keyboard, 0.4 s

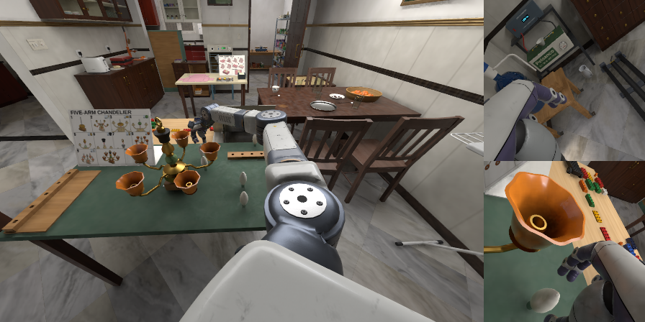R -227 485 739, 0 100 0, -77 0 63, 51, tips 15 14 124, 24 80 125, 7 80 125, -10 40 66, -21 39 60. L -607 297 -391, -9 100 0, 99 9 5, 96, tips 15 10 124, 24 -101 126, 6 -104 125, -10 -40 66, -22 -39 59. Base. Head -63 40. Camera 1374, 0 64 77, 100 0 0

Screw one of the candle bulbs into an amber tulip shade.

R> f40 s1
